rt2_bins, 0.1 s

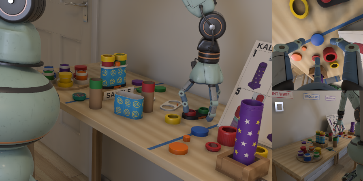R 339 -386 73, 0 0 -100, 53 -85 0, 77, tips 0 -47 146, 40 23 147, -40 23 147. Base. Camera -523 -990 451, 66 68 -30, 73 -68 6

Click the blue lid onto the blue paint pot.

0 128 128 122 128 128 128 116 128 128 128 128 128 128 128 128 128 128 128 128
